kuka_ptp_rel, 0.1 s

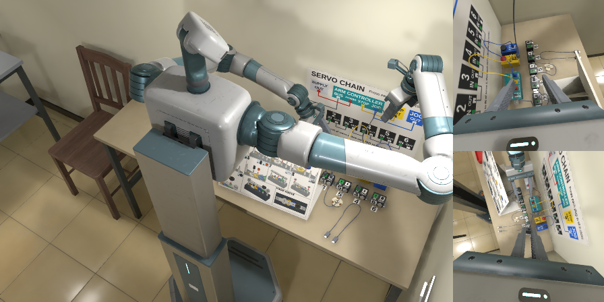R joints 80 89 -62 118 108 -92 -35, 441 -470 493, 11 26 -96, 92 -40 0, 14. L joints 70 1 -101 91 66 -45 5, 483 -268 199, 0 -57 -82, -100 0 -1, 75. Torso joints 925. Base. Camera -666 -629 1528, 52 40 -75, 53 -84 -8

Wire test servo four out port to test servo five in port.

R: PTP_REL {A1 0.66, A2 -2.38, A3 0.84, A4 -1.90, A5 1.77, A6 -1.47, A7 -2.49}
R: GRIP(0.0)
L: PTP_REL {A1 0.25, A2 0.33, A3 0.39, A4 0.41, A5 0.16, A6 0.09, A7 -0.05}
L: GRIP(92.6)
